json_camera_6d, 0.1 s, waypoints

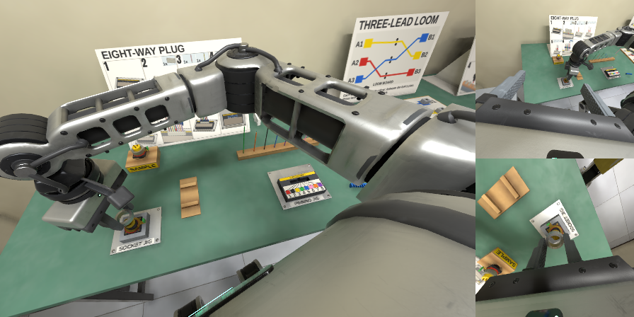R -244 119 364, 0 64 77, -10 77 -63, 33. L -373 106 -13, 7 -34 94, 99 14 -2, 110. Base. Head -29 50. Camera 444, 0 -64 -77
{"right": {"position": [-0.244, 0.119, 0.364], "rotation": [0.995, 0.075, -0.062, -0.097, 0.767, -0.634], "gripper": 0.033}, "left": {"position": [-0.373, 0.106, -0.013], "rotation": [0.129, -0.930, -0.344, 0.989, 0.144, -0.017], "gripper": 0.110}, "base": [0.000, 0.000, 0.000], "head": [-0.500, 0.881]}

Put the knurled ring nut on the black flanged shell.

{"right": {"position": [-0.248, 0.123, 0.369], "rotation": [0.995, 0.077, -0.056, -0.095, 0.768, -0.634], "gripper": 0.023}, "left": {"position": [-0.373, 0.107, -0.014], "rotation": [0.129, -0.930, -0.345, 0.989, 0.144, -0.018], "gripper": 0.110}, "base": [0.001, 0.000, -0.001], "head": [-0.498, 0.880]}
